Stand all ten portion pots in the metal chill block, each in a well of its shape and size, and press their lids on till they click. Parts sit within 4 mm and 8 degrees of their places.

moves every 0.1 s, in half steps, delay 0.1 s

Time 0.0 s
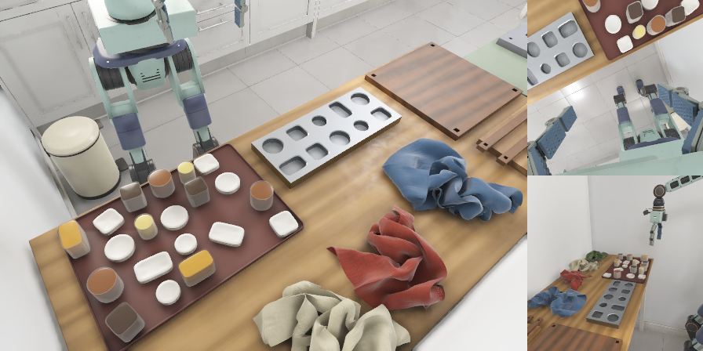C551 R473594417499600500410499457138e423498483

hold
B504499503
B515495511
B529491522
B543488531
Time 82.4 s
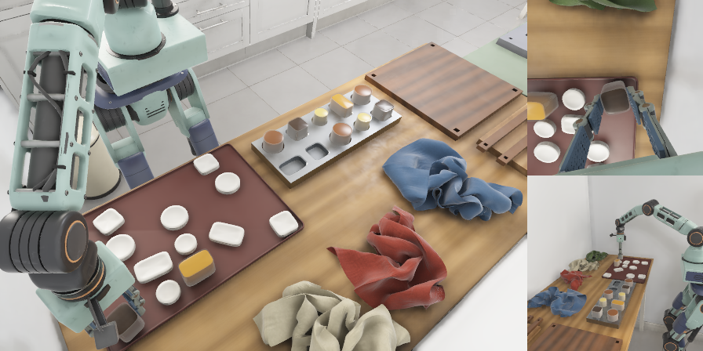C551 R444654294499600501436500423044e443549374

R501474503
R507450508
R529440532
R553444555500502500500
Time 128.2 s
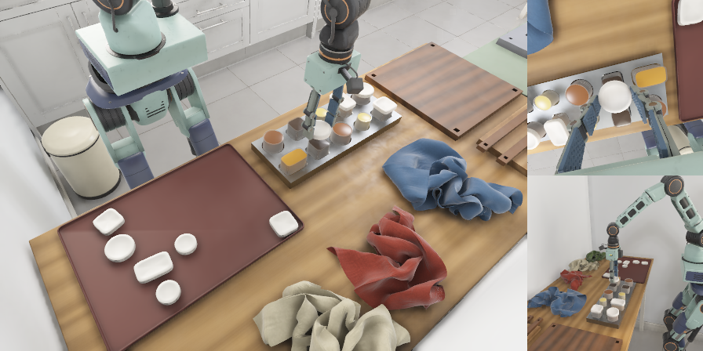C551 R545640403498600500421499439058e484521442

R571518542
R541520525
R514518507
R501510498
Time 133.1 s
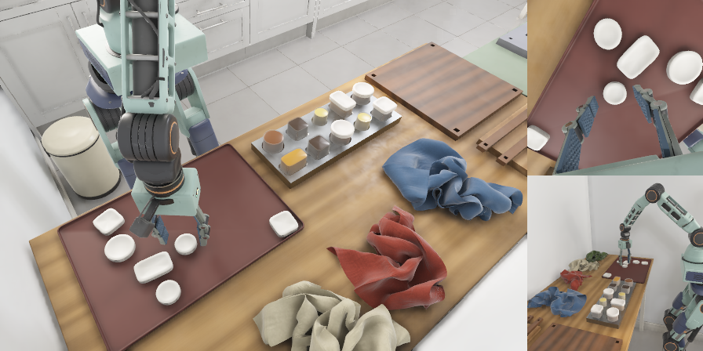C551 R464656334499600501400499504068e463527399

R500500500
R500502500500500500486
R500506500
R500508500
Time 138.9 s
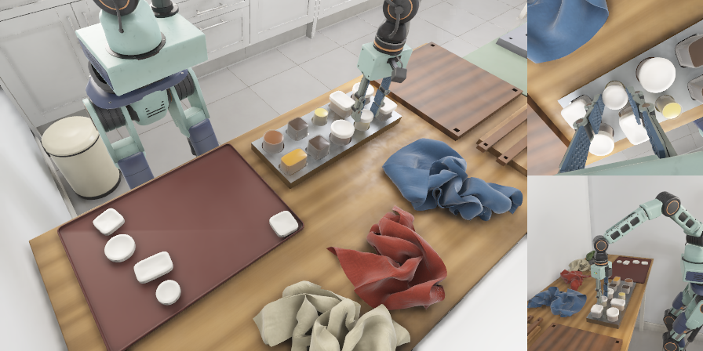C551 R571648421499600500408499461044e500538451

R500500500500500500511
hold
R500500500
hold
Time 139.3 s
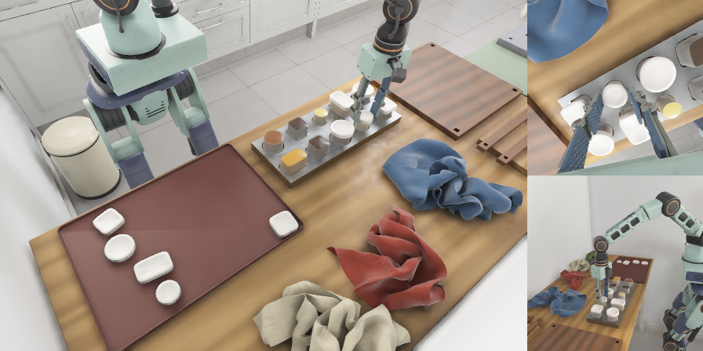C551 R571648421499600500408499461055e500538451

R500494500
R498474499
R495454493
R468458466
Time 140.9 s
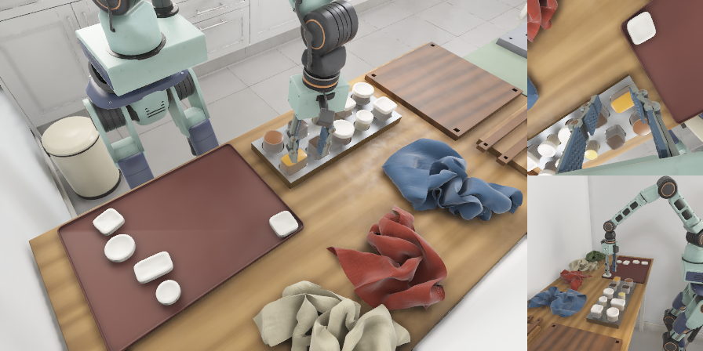C551 R524639374500600500404500471055e478519429

R426500425
R423500421499504502500
R423500421499506502500
R422500423500506500500
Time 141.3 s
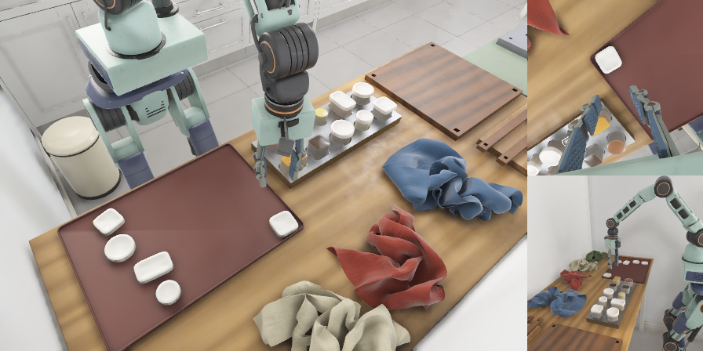C551 R505639355499600501403499475055e473519419

R422500423500506500500
R422500423499506502500
R426502425499506502500
R426502425
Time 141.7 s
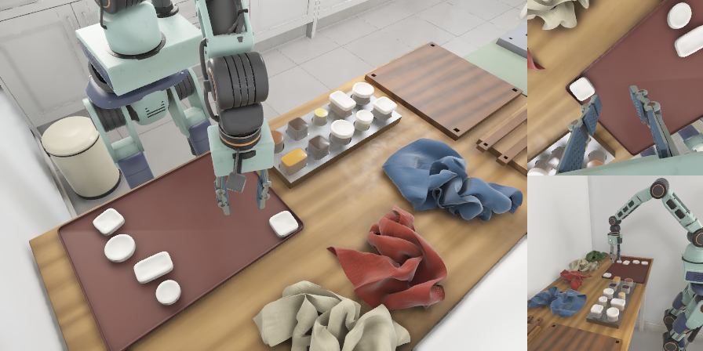C551 R488639338499600501402499479055e468522408

R424502424498504499500e478522454
R422506423498506499500
R425512422498506499500
R427524426500506500500
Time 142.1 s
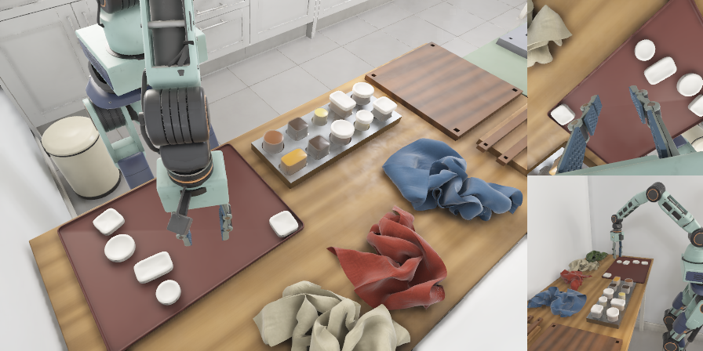C551 R473640323500600501402500483055e462528397

R433538433499506502500
R447554449
R467564468498502499500
R484550483
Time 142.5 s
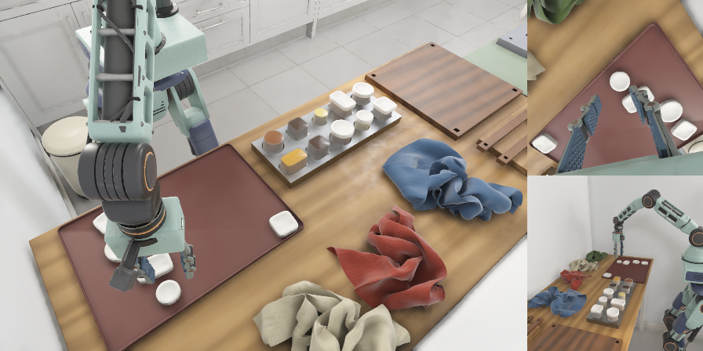C551 R460650310499600502401499486055e458539385

R496528494
R502512501
hold
hold
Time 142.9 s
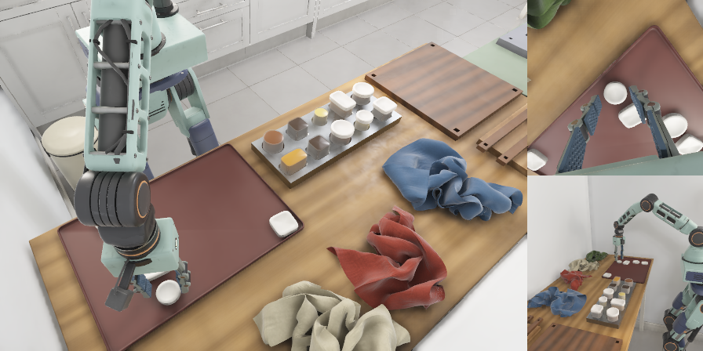C551 R459656309500600501401500486055e458541384

hold
R500506500
R498514499
R498522499499502502500
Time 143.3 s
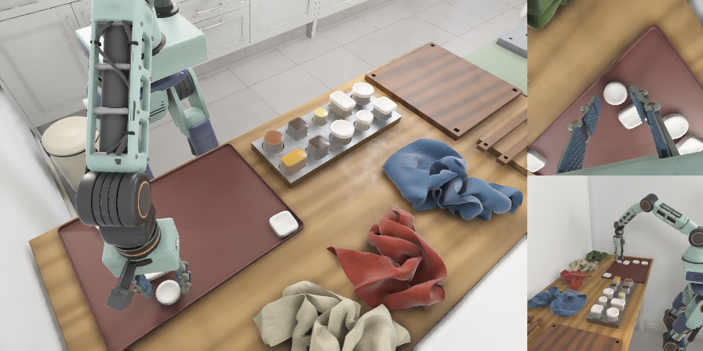C551 R459657309500600501401500486055e458542383

R500524500
R502516501
hold
hold
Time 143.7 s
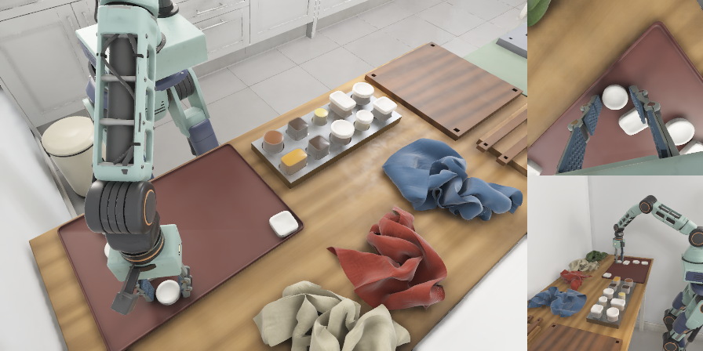C551 R459660309499600500401499487055e458543383

hold
R500500500500500500460
R500500500500500500460
R500500500500500500460
R499500502500500500460
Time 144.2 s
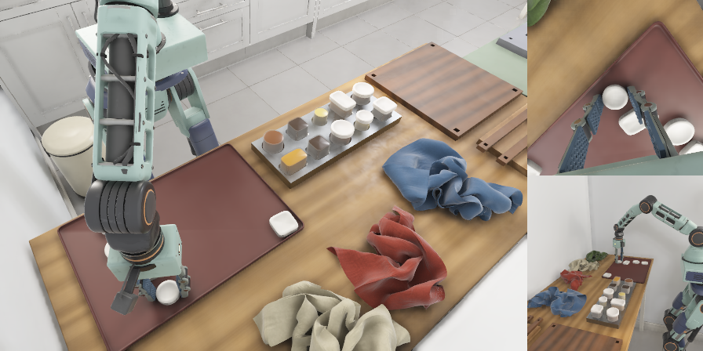C551 R459660309499600500401499487044e458543383

R500500500500500500490
R500498500500500500490
R500486500500500500490
R501464503
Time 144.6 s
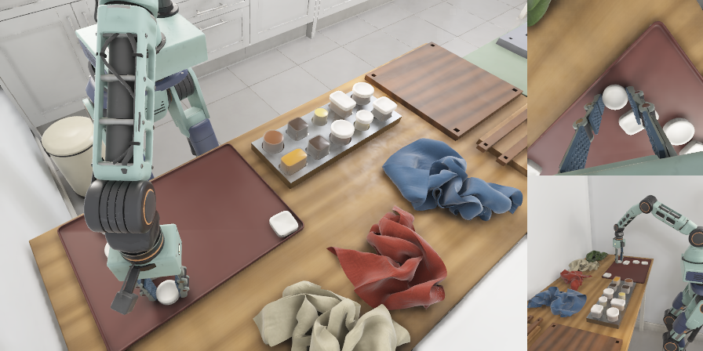C551 R459660309499600501401499487044e458542383

R511442514500498500500
R526426533
R539430553500496500500e521442557
R550444570502494501500
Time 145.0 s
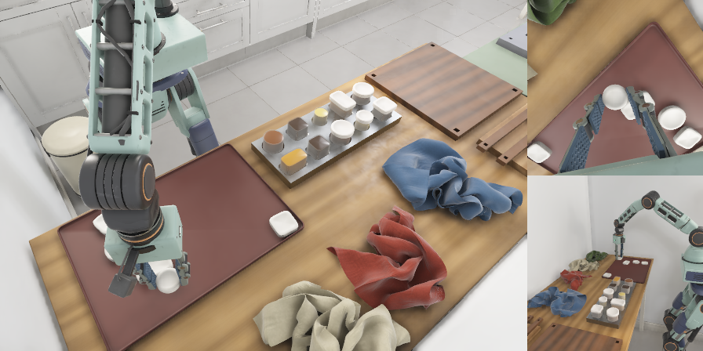C551 R462647314499600500401499486044e460532392

R556464580502494501500
R559478583502496501500
R563488585502496501500
R565494586502494501500
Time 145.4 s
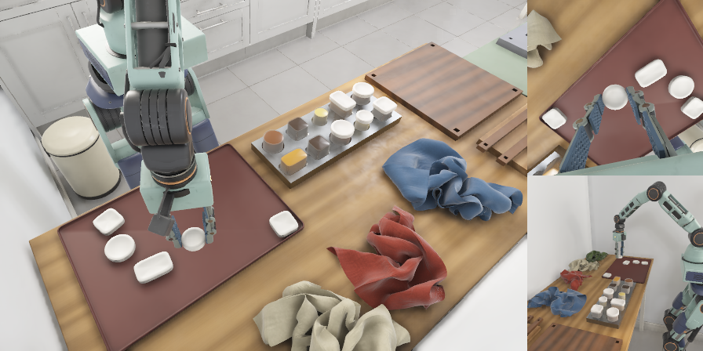C551 R477639334499600499402499481044e464521406

R563498585502494501500
R560500586502494501500
R562500587500494500500
R563500585500494500500
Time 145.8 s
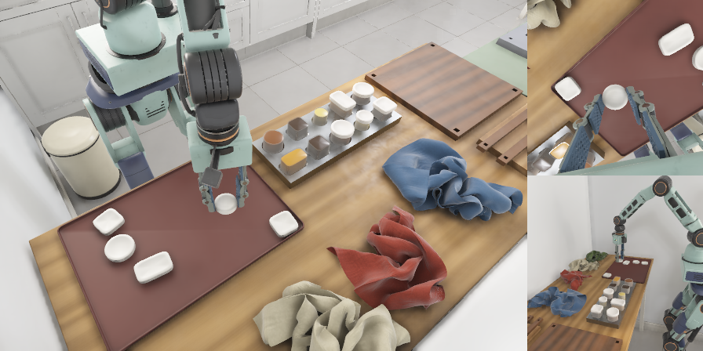C551 R488639350498600499403498477044e467516419

R563500585503494499500
R562500587503494499500
R564500588500494500500
R562500587500494500500
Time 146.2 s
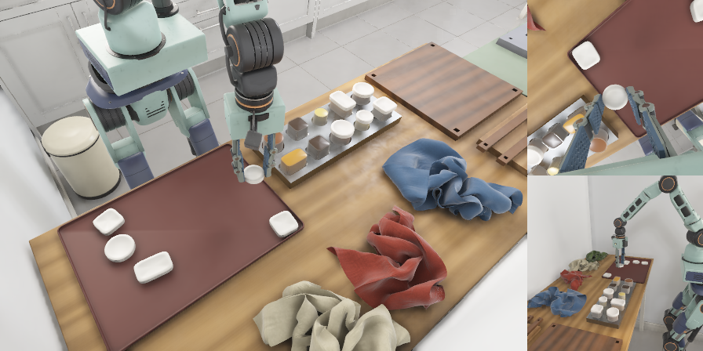C551 R502639369499600499404499473044e469513429

R561500584
R561500584502496501500e517500546
R564500588502494501500e519502547
R565500586500494500500
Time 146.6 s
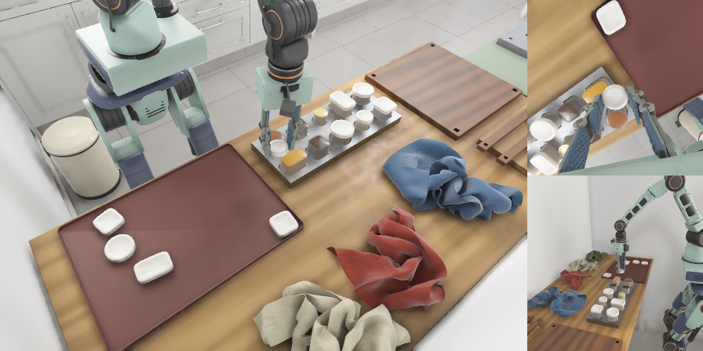C551 R516639388498600499405498469044e473512439

R563500585501494498500
R560502586501494498500
R562502587500494500500
R564504588500494500500
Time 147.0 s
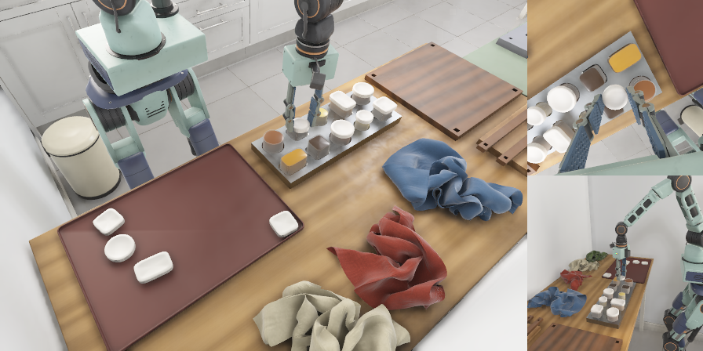C551 R531639409498600499406498465044e476514448

R560508581501494498500
R551516572503496499500
R537520552
R518520522500498500500
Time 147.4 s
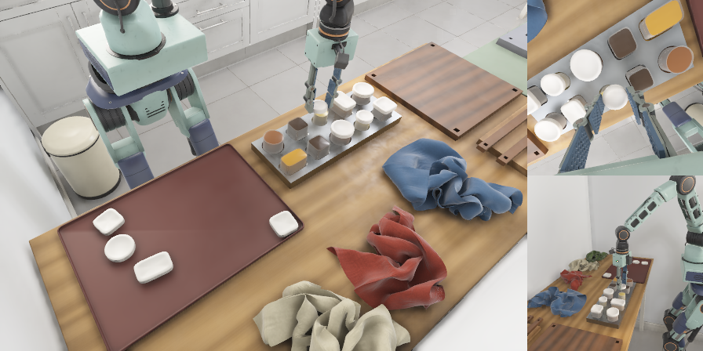C551 R542642424498600499408498462044e482517454

R503514504
R498506499
hold
hold
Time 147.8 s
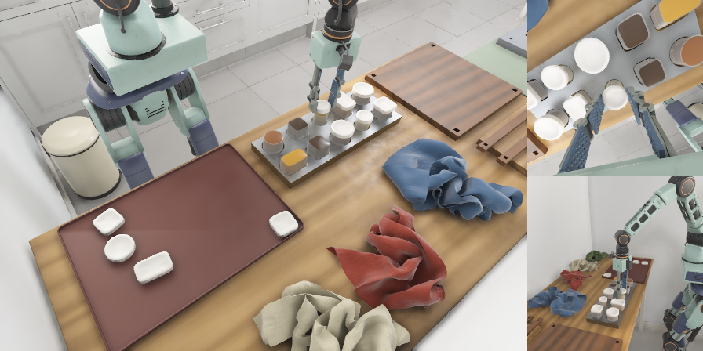C551 R543644425498600499408498461044e483518454

R502508501
R503516499501500498500
R503518499
R498516499
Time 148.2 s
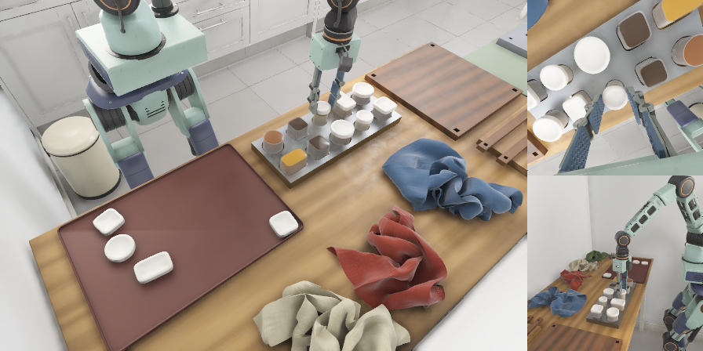C551 R543647425499600499408499461044e484519454

R498510499
R500504500
hold
hold
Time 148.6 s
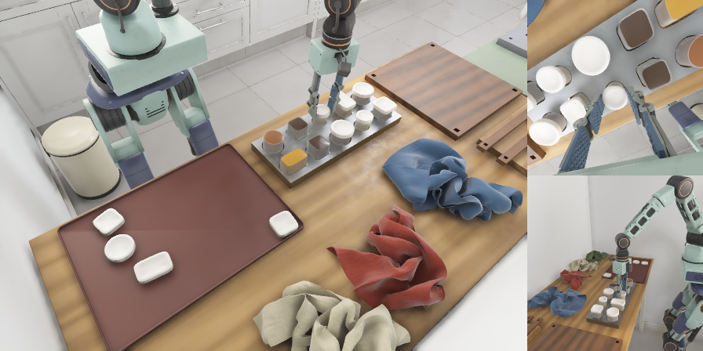C551 R543648425499600499408499461044e485520453

R500500500500500500519
hold
hold
hold
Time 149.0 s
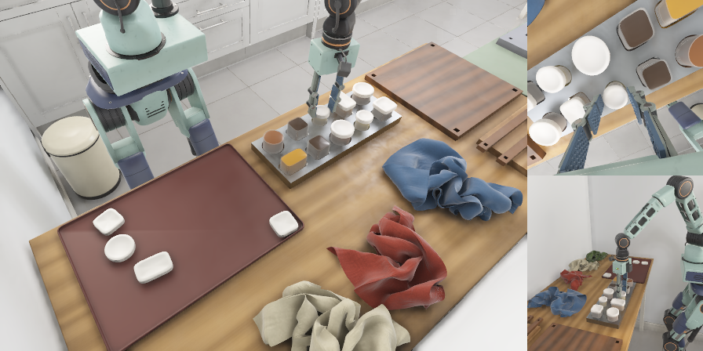C551 R543648425499600499408499461058e485520453

hold
hold
R500496500
R496476498
R487458494
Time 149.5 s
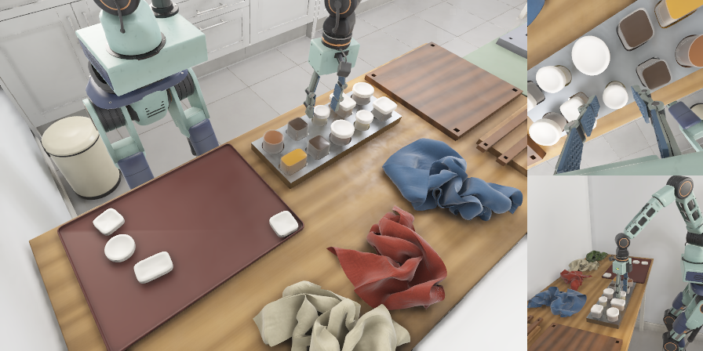C551 R543646425499600499408499461063e483519454

R457462474500498500500
R429480454500496500500
R414490444500492500500
R410494444499490502500e458472477
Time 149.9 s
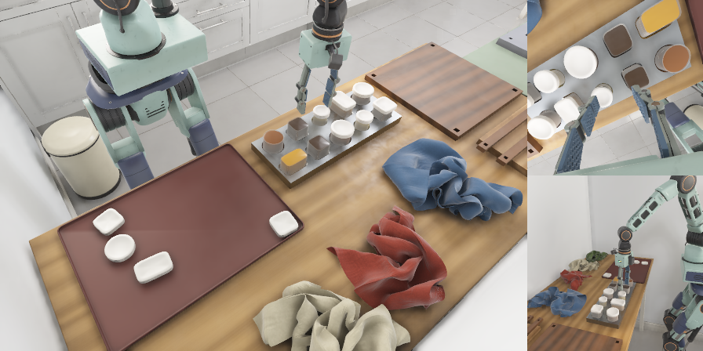C551 R529641416500600499409499458063e474511449

R410498444499490502500e462476479
R412500443501490503500e462480474
R410500442502488501500e461482471
R410500442500488500500
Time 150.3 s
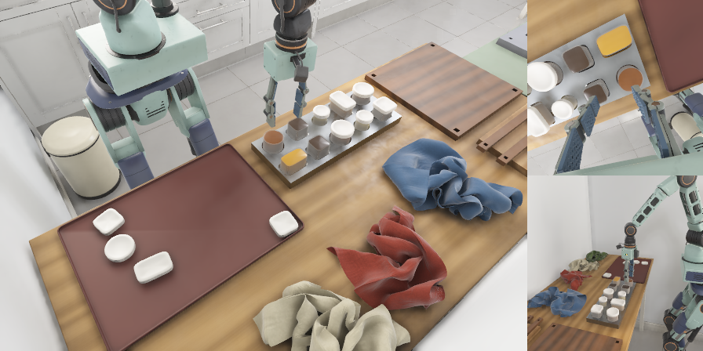C551 R512640405499600500413499452063e465507444

R410500444499490502500
R410500444499490502500
R410500442499490502500
R409500441499490502500
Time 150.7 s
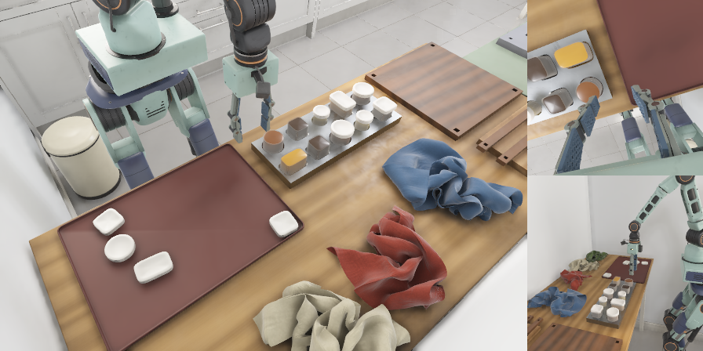C551 R492640393500600500417500444063e456504437

R411500445499490502500
R411500445499490502500
R410500444499490502500
R412500443499490502500
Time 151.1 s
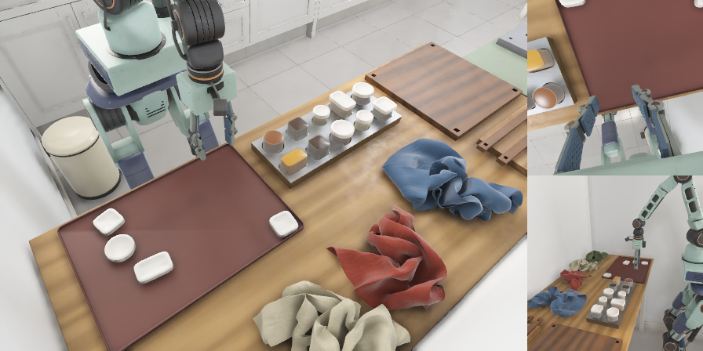C551 R470640379500600500422500437063e449503431

R412500443499490502500
R411500445499490502500
R410500444499490502500
R409502441499490502500
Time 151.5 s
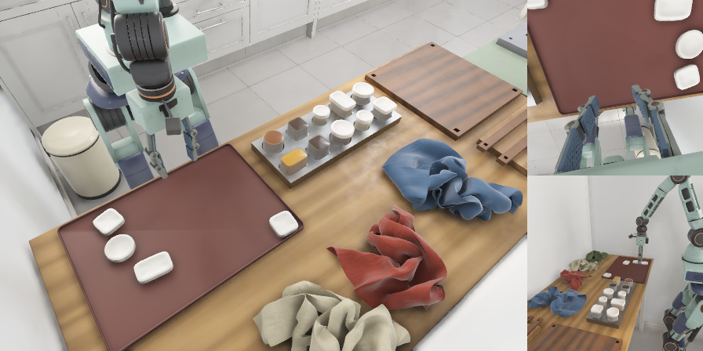C551 R450640367500600500427500431063e444504423

R410508442499490502500e487516455
R412512443499488502500e487520451
R411520445499488502500e481524444
R418532450500490500500
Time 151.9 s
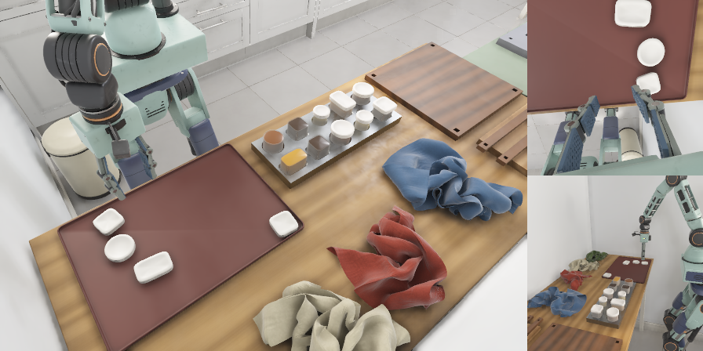C551 R433642355500600501433500426063e440508412

R436550462499492502500
R458562472497494501500
R480548486
R493526496
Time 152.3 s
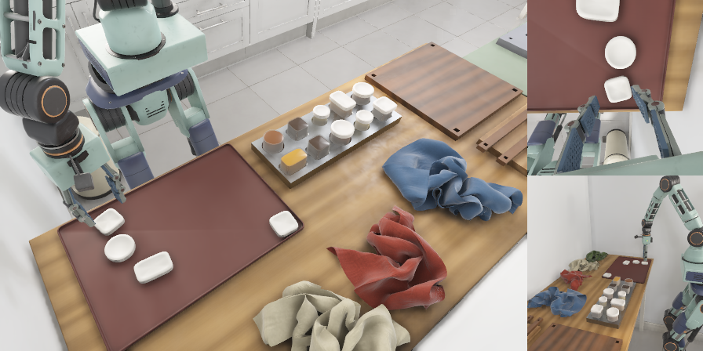C551 R420654348500600501437501422063e436515400

R502510501499500502500
R502504501
hold
hold
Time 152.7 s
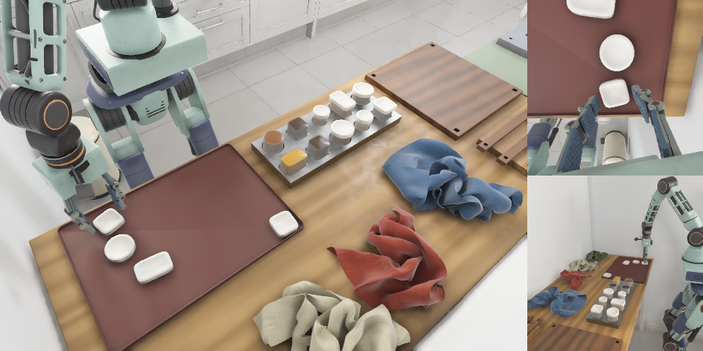C551 R420656348499600500437500422063e436516399

hold
hold
R502506501
R502514501
R502522501
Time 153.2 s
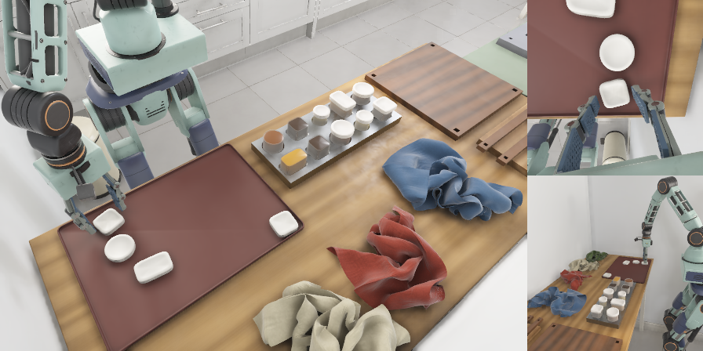C551 R421658348499600500437500422063e437517398

R500524500
R500516500
hold
hold
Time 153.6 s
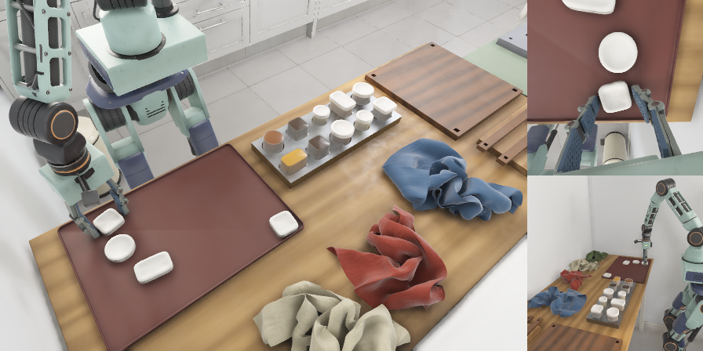C551 R421660348499600500437500422063e436519396

R500500500500500500460
R500500500500500500460
R500500500500500500460
R500500500500500500460
R500500500500500500490
